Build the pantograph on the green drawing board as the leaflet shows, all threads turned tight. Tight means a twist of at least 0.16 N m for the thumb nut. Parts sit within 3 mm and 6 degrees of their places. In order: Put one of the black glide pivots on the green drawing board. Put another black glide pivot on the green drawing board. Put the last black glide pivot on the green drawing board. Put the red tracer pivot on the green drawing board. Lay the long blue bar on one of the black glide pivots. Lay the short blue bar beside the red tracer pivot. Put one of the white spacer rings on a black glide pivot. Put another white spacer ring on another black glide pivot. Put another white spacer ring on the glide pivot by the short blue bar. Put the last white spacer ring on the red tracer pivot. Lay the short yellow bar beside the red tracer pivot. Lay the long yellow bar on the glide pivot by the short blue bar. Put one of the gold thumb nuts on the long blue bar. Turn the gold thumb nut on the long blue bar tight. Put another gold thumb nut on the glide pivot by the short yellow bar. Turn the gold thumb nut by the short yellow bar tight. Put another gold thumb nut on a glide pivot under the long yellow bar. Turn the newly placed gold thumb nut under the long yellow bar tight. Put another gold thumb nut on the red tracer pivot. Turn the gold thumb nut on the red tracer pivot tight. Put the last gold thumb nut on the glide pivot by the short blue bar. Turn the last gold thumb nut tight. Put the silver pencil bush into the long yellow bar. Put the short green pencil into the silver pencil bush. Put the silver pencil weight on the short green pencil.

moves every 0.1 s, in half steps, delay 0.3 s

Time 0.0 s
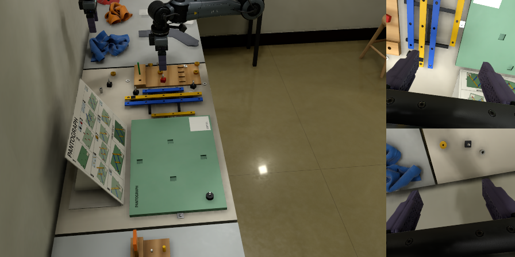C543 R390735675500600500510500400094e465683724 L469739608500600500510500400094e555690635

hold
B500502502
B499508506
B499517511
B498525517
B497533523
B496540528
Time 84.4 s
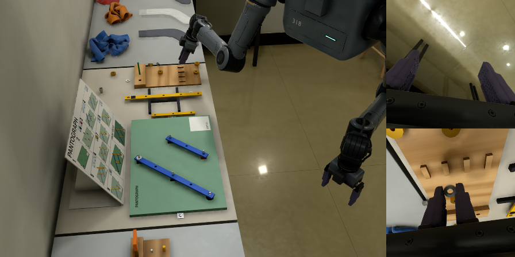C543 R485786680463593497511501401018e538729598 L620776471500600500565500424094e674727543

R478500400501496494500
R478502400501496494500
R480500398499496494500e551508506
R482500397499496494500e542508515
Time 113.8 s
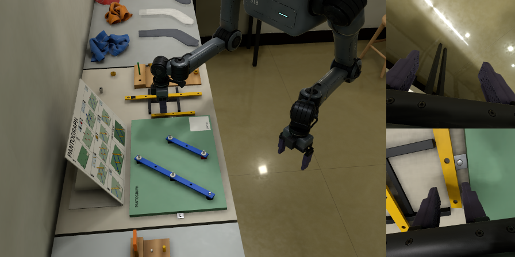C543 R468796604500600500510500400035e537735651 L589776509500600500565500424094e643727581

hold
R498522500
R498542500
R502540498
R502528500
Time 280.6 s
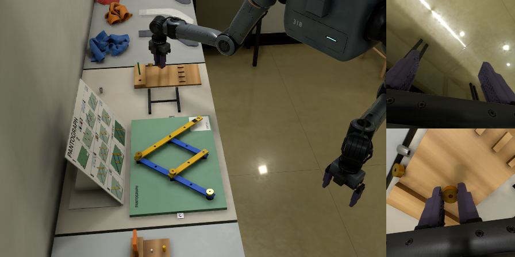C543 R461787675496600502583505444024e540728627 L620776470500600500565500424094e675726541

R530500402509446511500
R532500401509446509500
R532500399509446507500
R532500399509446507500
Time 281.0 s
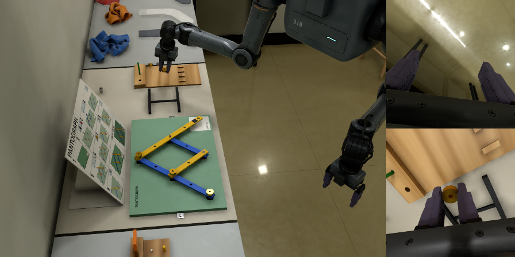C543 R467783655485599507597516480024e556734614 L621776469500600500565500424094e675726541

R532502399507446505500e568496496
R534502399506446503500e559494501
R532500397506446501500
R534502399506446501500
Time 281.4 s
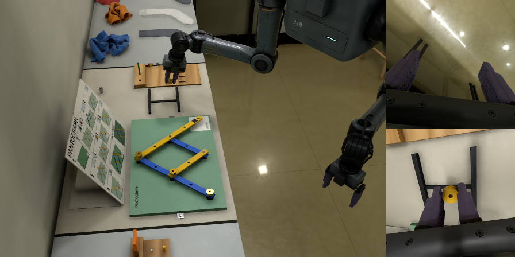C543 R475782633476597507595522522024e573735610 L620776469500600500565500424094e675726541

R534502399504446500500
R536502399504448498500
R536500395504448498500
R536500399503446496500
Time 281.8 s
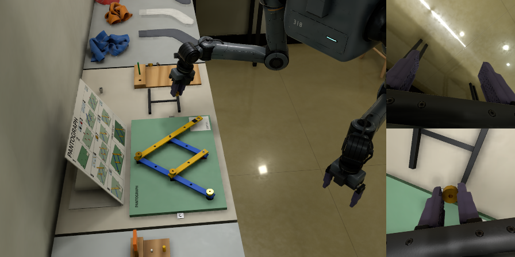C543 R482783610472596502577521560024e585733615 L620776469500600500565500424094e675727541

R536502401503446494500
R538502397505446493500
R538502399507446491500
R536502401509446489500
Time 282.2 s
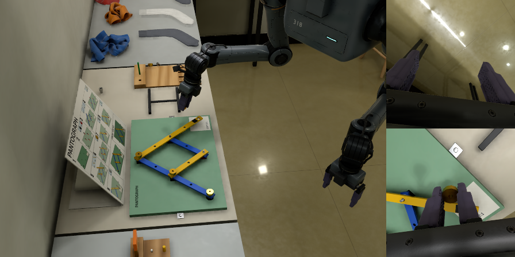C543 R491782588475597494547517586024e586733618 L621776469500600500565500424094e675727541

R538502399509448489500
R538500401511448489500e477502446
R539500407513448488500e475500441
R536500413513450488500e472498439
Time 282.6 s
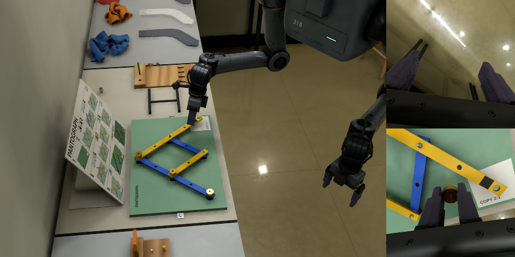C543 R499783565485598491508511599024e582734610 L620776470500600500565500424094e675727541

R528498428511460491500e477496446
R520498451507474493500
R511500476503486496500
R505502493
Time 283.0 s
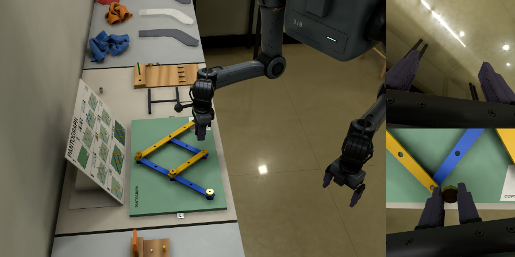C543 R508783544496600496469502595024e576734597 L621776469500600500565500424094e675727541

hold
hold
hold
hold
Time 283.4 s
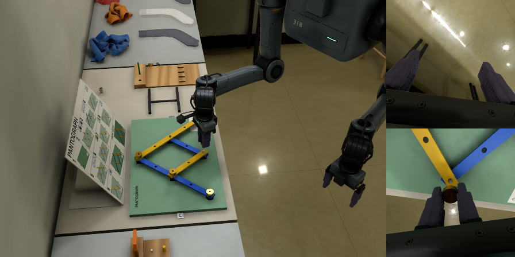C543 R511783537500600500457500590024e573734592 L620776469500600500565500424094e675727541

R498518498
R498536498
R498536500
R498528500
R500520500
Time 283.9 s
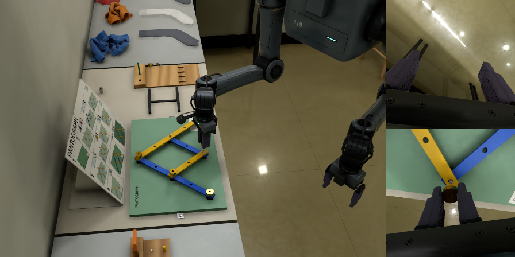C543 R511785537500600500457500590024e572734593 L621776469500600500565500424094e675727541

R500514500
hold
hold
hold
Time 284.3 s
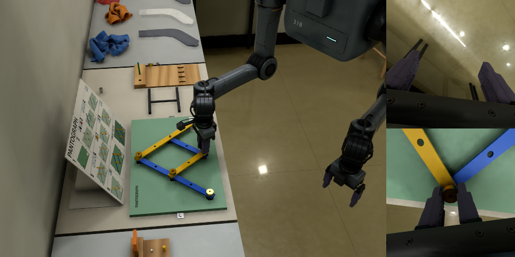C543 R510791537500600500457500590024e567735598 L620776469500600500565500424094e675727541

R498500500500546500500
R498500500500592500500
R500500500500606500500
R500500500500606502500
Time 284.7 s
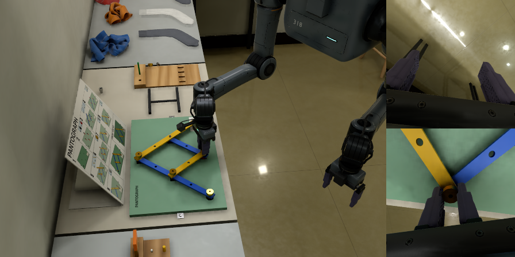C543 R510792537500600500462500593024e567735599 L620776469500600500565500424094e675727541

R500500500500606502500
R500500502498608500500
R500500500498608500500
R500500500500608500500
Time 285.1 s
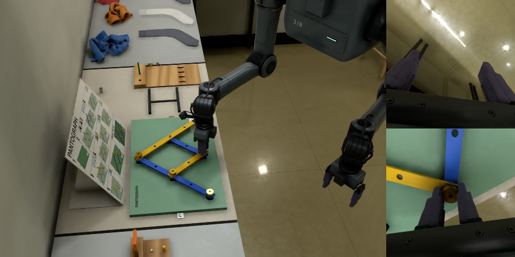C543 R510792537500600500541500591024e568735602 L621776469500600500565500424094e675727541

R500500500500606500500
R500500500500606500500
R500500500500608500500
R500500500500608500500
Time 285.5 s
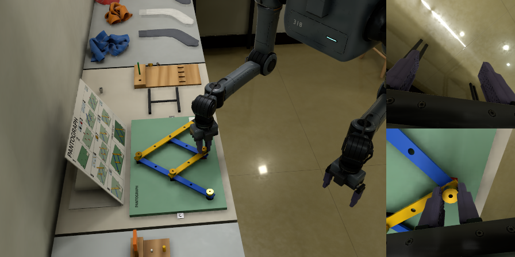C543 R510792537500600500595500530024e569735606 L621776469500600500565500424094e675727541

R500500498500606500500
R500500498500606500500
R500500498500606500500
R500500498500608500500
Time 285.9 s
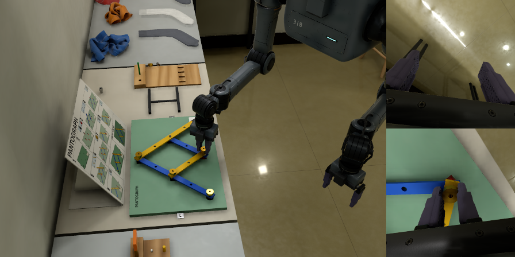C543 R511792537500600500586500449024e568735607 L621776469500600500565500424094e675727541

R500500498500608500500
R500500498500606502500
R500500498500608502500
R500500498498608500500
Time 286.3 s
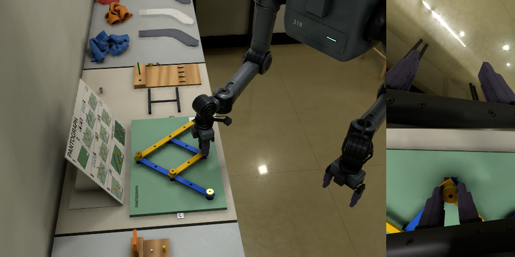C543 R511792537500600500520500402024e565735607 L620776469500600500565500424094e675727541

R500500498498606500500
R500500498500606500500
R500500498500606500500
R498500498500606500500
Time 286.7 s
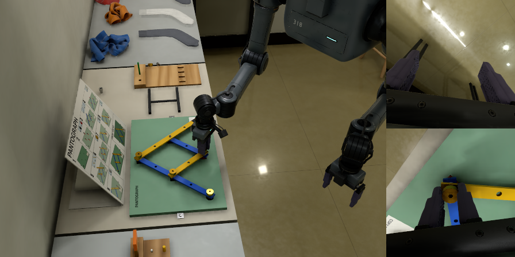C543 R511792537500600500441500419024e561735606 L620776469500600500565500424094e675727541

R498500498498608500500e497498490
R498500498498608500500e506500497
R500502500500606500500e504500500
R500502500500608500500e502500500
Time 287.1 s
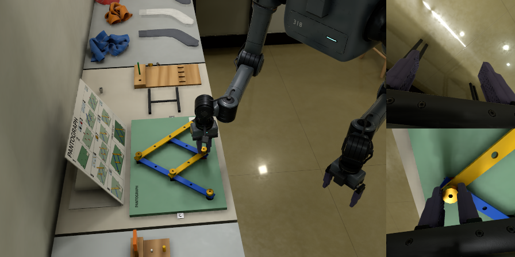C543 R510792537500600500401500490024e557734602 L621776469500600500565500424094e675727541

R500500500500608500500e500500498
R500500500500608500500e498500496
R500502500500608500500
R500502500498606500500e491498491
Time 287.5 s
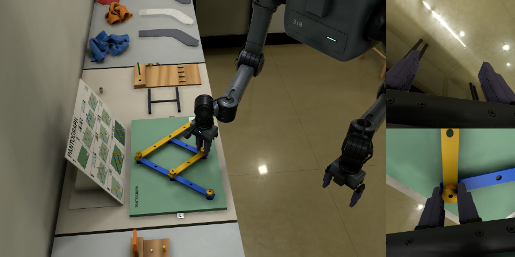C543 R510792537500600500426500567024e557734602 L620776469500600500565500424094e675727541

R500502500498590500500
R500502500498550500500
hold
R500502498500502498500
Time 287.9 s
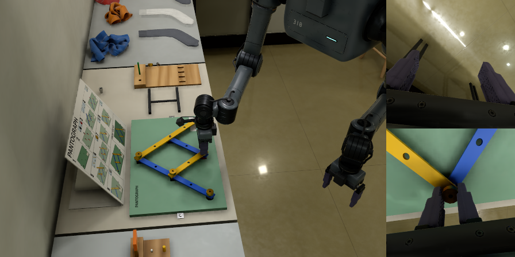C543 R510793537499600500497500600023e555734601 L620776469500600500565500424094e675727541

hold
hold
R500502500498498500511
hold
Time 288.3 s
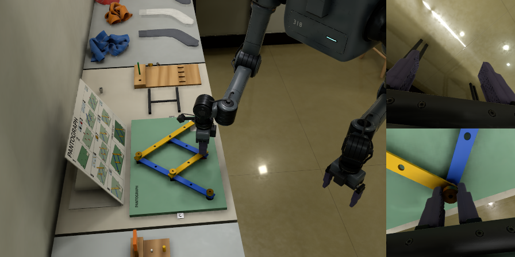C543 R510793537500600500512500599023e554734599 L620776469500600500565500424094e675727541

R500502498500500500500
hold
hold
R500500500500470500500
